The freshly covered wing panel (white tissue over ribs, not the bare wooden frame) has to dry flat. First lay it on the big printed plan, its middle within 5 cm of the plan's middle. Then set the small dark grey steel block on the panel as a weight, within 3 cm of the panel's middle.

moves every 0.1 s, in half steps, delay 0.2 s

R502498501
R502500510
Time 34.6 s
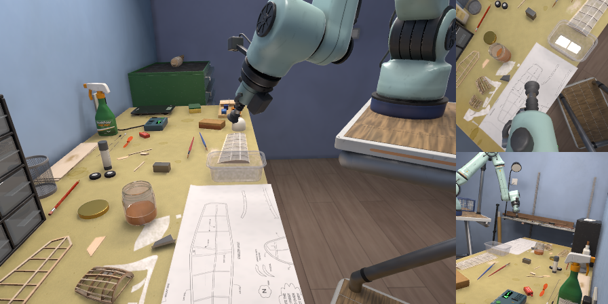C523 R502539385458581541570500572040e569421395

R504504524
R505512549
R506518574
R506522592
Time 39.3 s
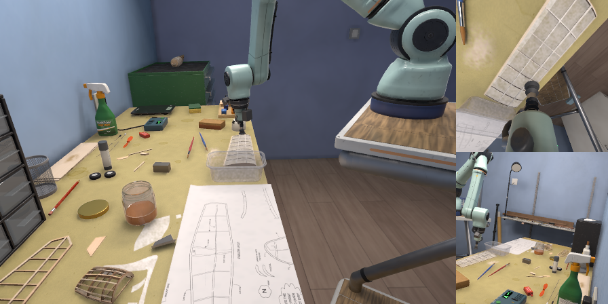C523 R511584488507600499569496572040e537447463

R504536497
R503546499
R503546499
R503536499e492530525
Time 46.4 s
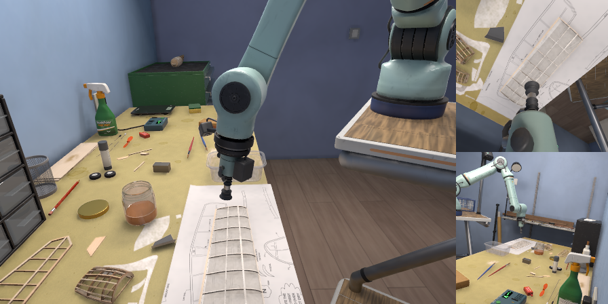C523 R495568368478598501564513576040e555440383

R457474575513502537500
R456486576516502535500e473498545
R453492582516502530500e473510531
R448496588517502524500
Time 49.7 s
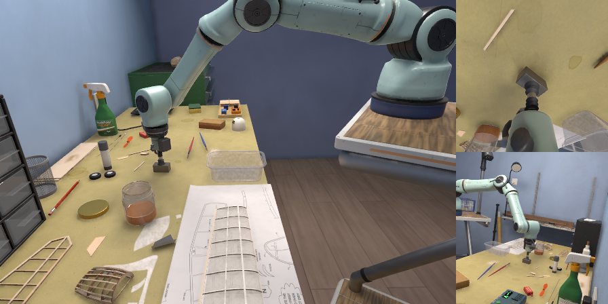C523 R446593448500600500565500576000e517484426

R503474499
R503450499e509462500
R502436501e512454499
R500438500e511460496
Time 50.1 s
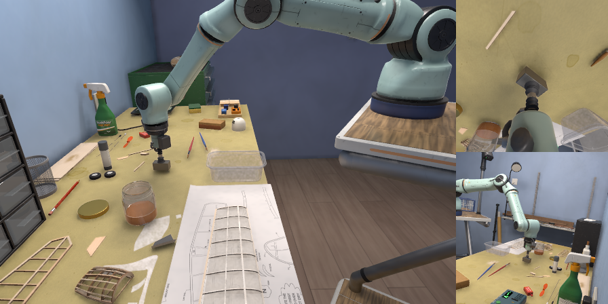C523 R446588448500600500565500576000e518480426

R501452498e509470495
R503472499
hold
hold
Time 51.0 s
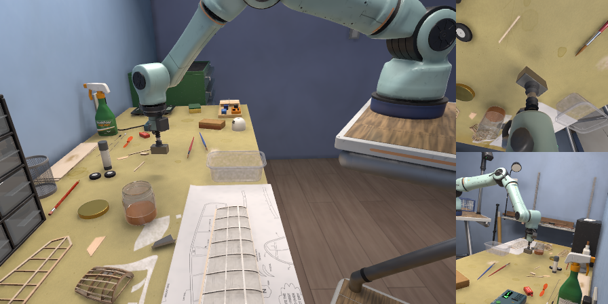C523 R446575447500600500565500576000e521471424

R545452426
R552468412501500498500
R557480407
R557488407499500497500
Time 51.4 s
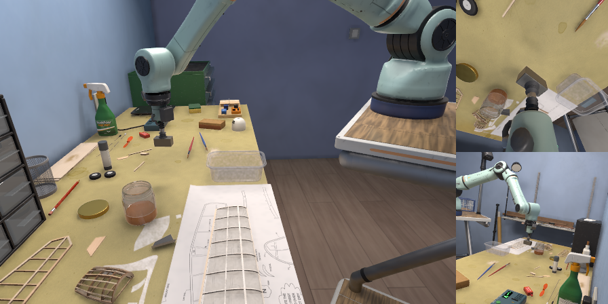C523 R455566432500600500565500576000e528458413

R557492407500500496500e532468453
R558496406500500496500
R558498406
R557498407499500497500
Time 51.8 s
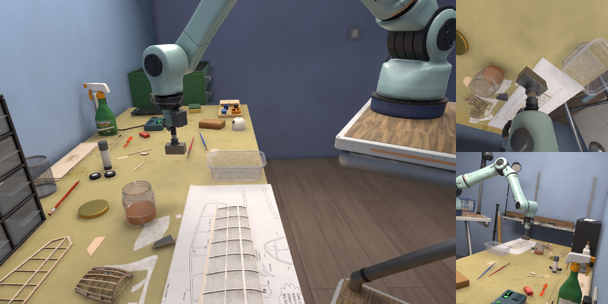C523 R469564410503600500565498576000e536450402

R557496407
R557496407499500497500
R558498406
R557502407499500497500
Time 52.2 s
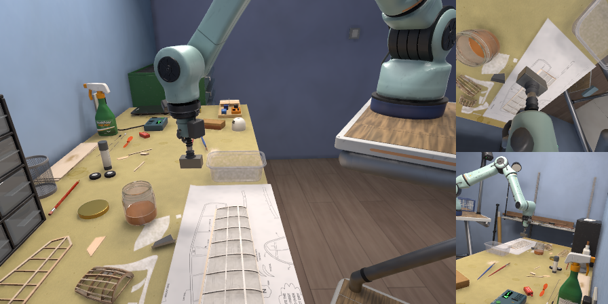C523 R480564392504600500565498576000e544446391

R557508407499500497500
R556520409499500497500
R550538416e516520459
R544554428e503532462
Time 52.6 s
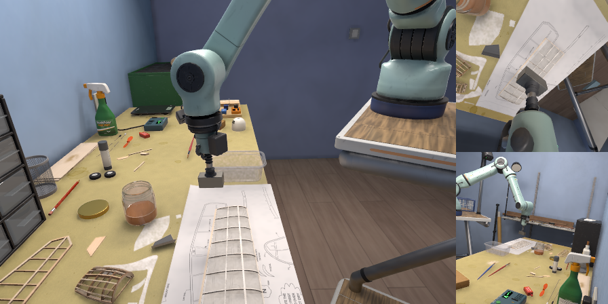C523 R493567371506600499565497576000e551446380

R534570445e491546469
R521576466e480552477
R512562484e479544488
R505542494500500500500e482532496
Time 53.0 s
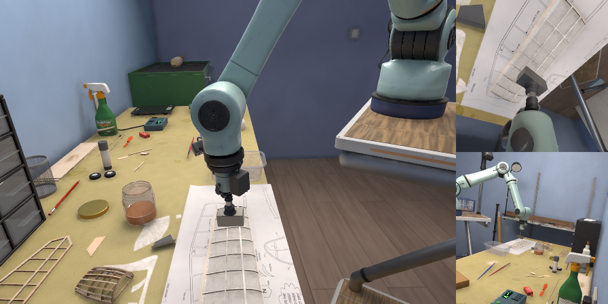C523 R500582359506600499565496576000e550455373

R503528499
R502520501
hold
R502500501
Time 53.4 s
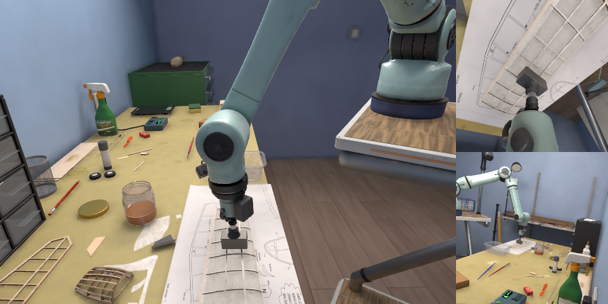C523 R500590358506600499565496576000e547461372

hold
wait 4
R502502501500500500530
hold
hold
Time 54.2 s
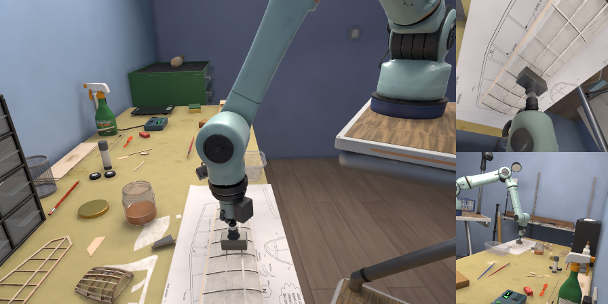C523 R500590359506600499565497576000e547461373

R501500498
hold
hold
R502492501
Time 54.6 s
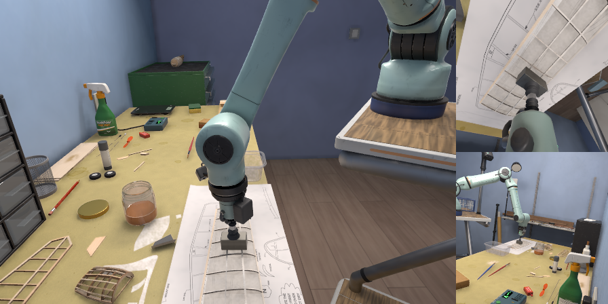C523 R500591358506600499565497576040e547461373

R502476501
R504460502500500504500
R504446502501500516500
R505442503500500527500
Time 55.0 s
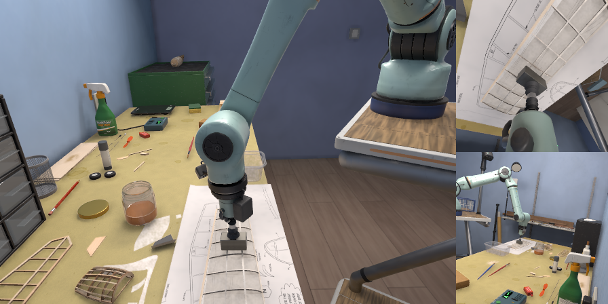C523 R500587358506600499565497576040e549457373

R510448503499500533500
R511454505501500534500
R510456507501502534500
R512458508500500536500
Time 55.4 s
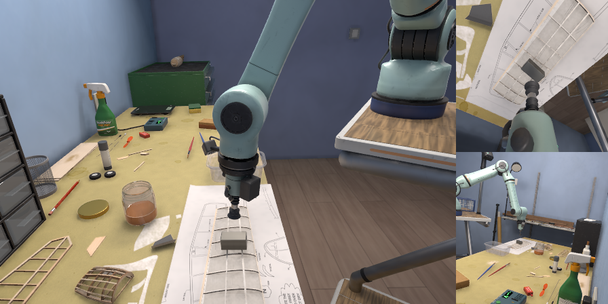C523 R501576359486599499565510576040e555444378

R514458507500500536500
R514456507501500534500e507468537
R514456507501500534500e514474520
R514458507500500536500e515478514
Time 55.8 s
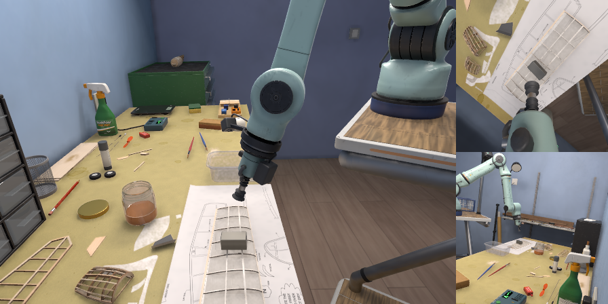C523 R504567361460592499560526575040e556435388

R515458510499500533500
R518458509499500529500
R517460511500500518500
R514468507500500509500
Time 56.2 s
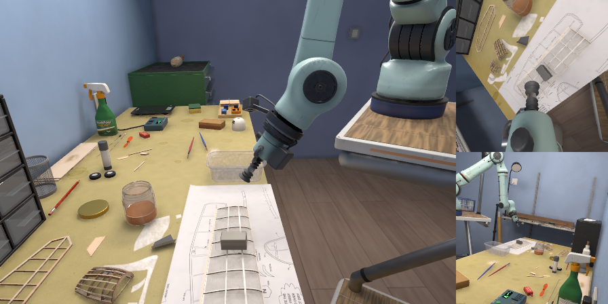C523 R507558363439579499552541575040e559430391

R507484504
hold
hold
R502498501
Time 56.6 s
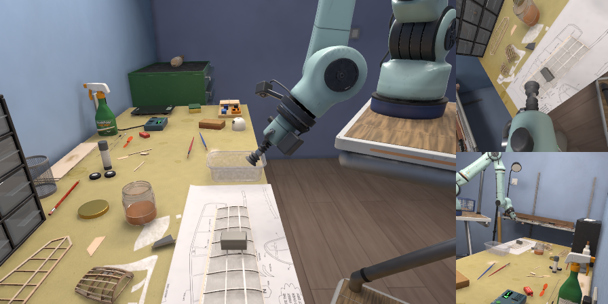C523 R509553364434575499549544575040e562427392

hold
R504498502
hold
R502498501
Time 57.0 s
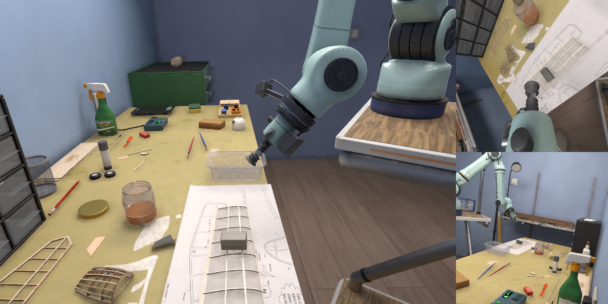C523 R509553364434575499549544575040e562427393

hold
hold
hold
hold
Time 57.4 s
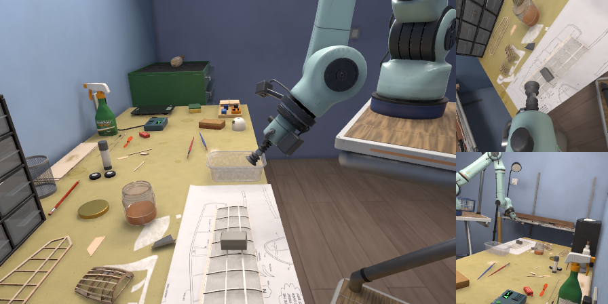C523 R509553364434575499549544575040e562427393

done
